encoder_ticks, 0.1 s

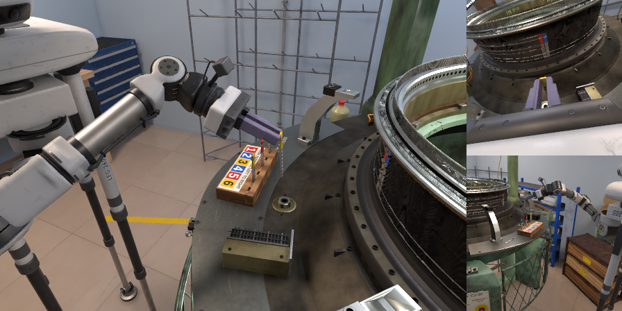R joints 32 104 -60 117 -121 78 -118, 741 270 1299, 81 41 -43, 46 -89 0, 11. Torso joints 683. Base. Camera 1046 -135 1575, -60 59 -53, 72 70 -4
2417,3228,1360,3384,674,2932,710,11,683,0,0,2048

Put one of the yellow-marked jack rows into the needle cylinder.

2400,3191,1343,3292,643,2833,615,0,684,0,0,2048
